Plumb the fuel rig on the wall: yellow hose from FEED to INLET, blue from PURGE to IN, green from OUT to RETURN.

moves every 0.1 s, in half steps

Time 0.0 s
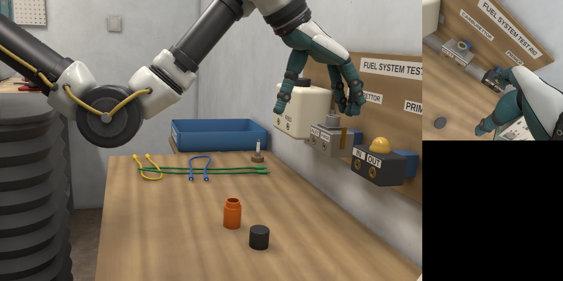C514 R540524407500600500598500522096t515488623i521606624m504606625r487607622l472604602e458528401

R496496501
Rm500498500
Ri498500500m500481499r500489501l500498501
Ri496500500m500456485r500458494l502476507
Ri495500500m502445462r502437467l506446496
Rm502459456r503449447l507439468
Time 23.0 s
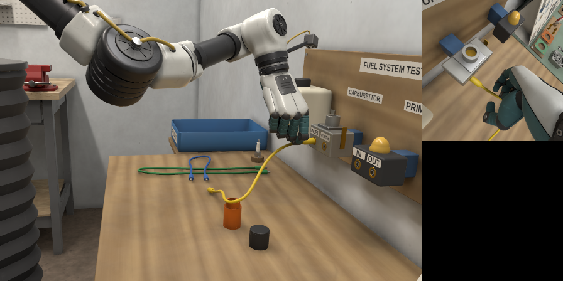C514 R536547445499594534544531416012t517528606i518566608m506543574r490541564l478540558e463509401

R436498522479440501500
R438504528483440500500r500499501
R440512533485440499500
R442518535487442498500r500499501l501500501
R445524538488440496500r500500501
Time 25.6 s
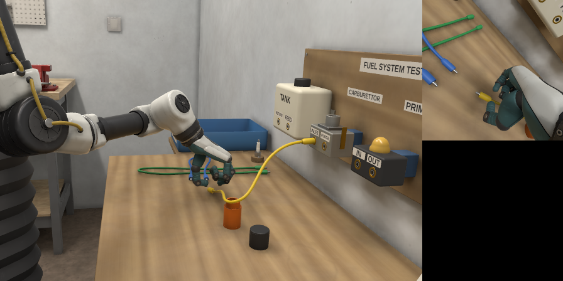C514 R501586471502600493596500528012t517528606i518566608m506543574r490540566l479539560e422536407

R498530501
R500514500
R498506501
hold
hold
hold
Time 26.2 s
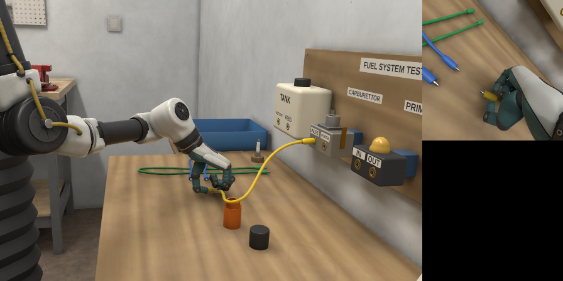C514 R501590471502600493597500525012t517528606i518566608m506543574r490540566l479539560e421536409

Rt500505500i500495500
hold
Ri501495500
Ri501494500
hold
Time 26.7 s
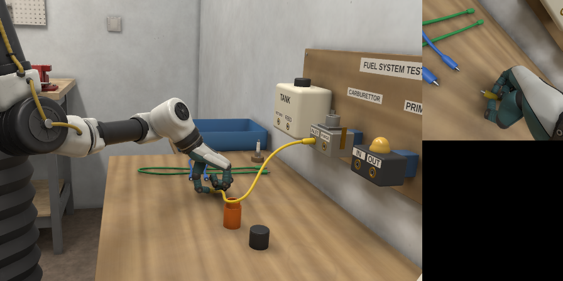C514 R501590471501600493597500525003t517533606i518559609m506543574r490540566l479539560e421536409

Rt500501500i500494500
Rt501501499i501497498
Rt502508495i502492494m500500497r500500497l500500498
Rt502514491i503487490
Rt502515492i503486491m500500497r500500497l501500497
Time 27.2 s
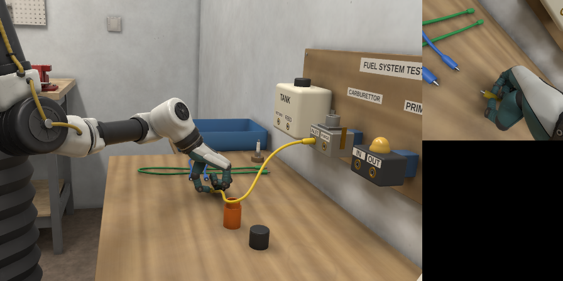C514 R501590471501600493597500525000t518535605i519556607m506543571r490540564l479539558e421536409

R498494501t502516492i503485491m500500497r500500497l501500497
R498490501502502499500t501515493m500500497r500500497
R496474499503506503500m500500497r500500497l500500498
R490454497506510504500t501515492m500500497r500500497l500500498
R484434495510522509500
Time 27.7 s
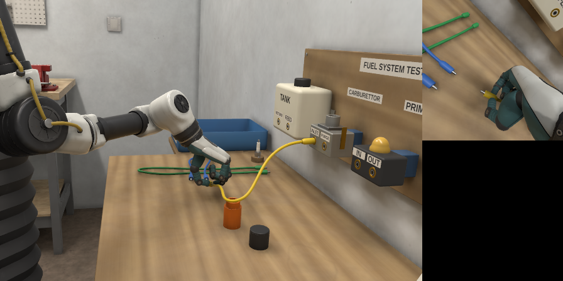C514 R500585470499600496598502520000t518535605i519556608m506543567r490540560l479540554e421536408

R478426493514536516500m500500497r500501497l500501498
R479424495515548520500
R480430496516554522500
R484438497518556521500m500501498r499501499l500501498
R489444498519556519500
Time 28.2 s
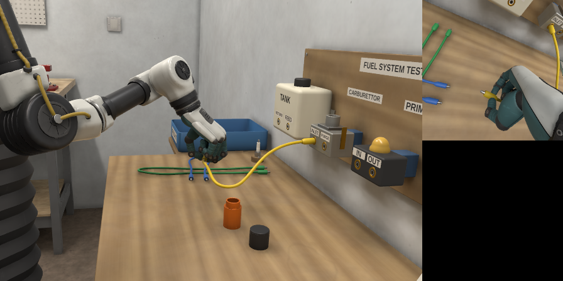C514 R495570470486598512598516485000t518535605i519556608m506544564r490541557l479541552e426535407

R493450498519556517500
R498454501517554518500m500501499r500501499
R503460503516554516500
R510464503517554513500
R515468506517556511500
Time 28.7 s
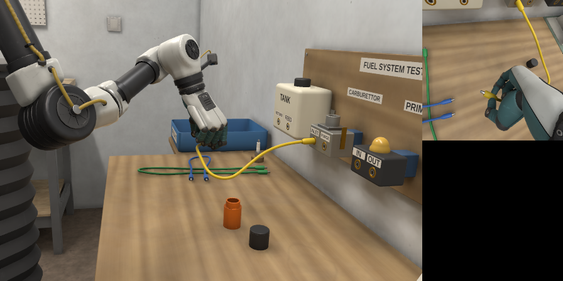C514 R496559471485592536575535444001t518535605i519556608m506545562r490542556l478541551e434532408

R519470506517556511500
R527472510516556509500
R536474511516556509500
R546476512516556509500
R558478514516558509500
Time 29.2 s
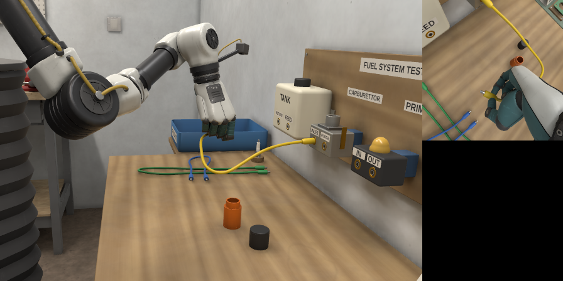C514 R505553474499585553539549422001t517535605i519556608m506545562r490542556l478541551e443527411

R568482515514552510500
R575486516511540509500
R568488513509526508500
R550492510506514506500
R527492505503506503500
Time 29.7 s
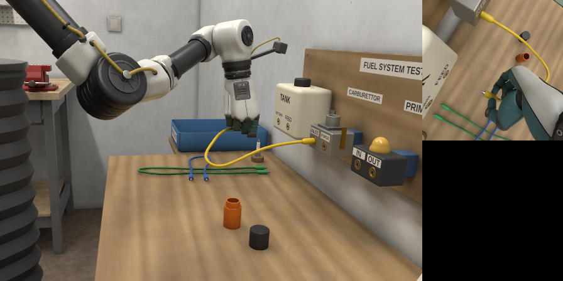C514 R520551477507581558515557419001t517535605i519556608m506545562r490542556l478541551e453520419

R509494501
hold
hold
hold
hold
hold
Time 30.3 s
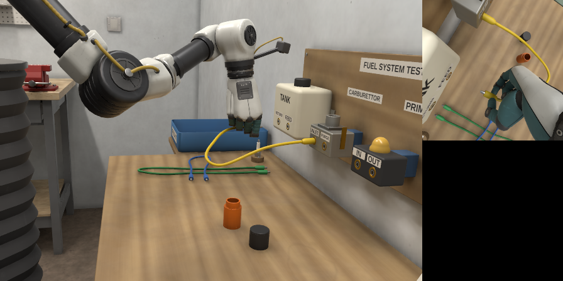C514 R522551477507581559514557419001t517535605i519556608m506545562r490542556l478541551e454519420

R530498507501502497500
R559498511501502496500
R564498514
R548498511
R532496508501500497500
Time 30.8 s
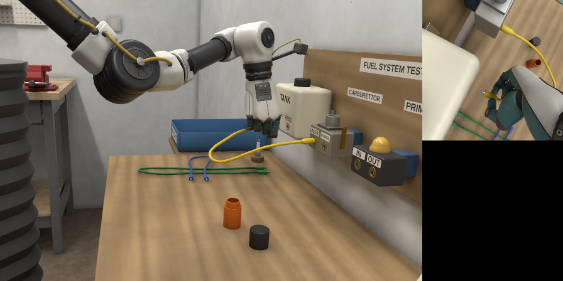C514 R534551480509580559515557419001t517535605i519556608m506545562r490542556l478541551e458514428

R525494504
R518494502
R513496502
R510496503
R507496502
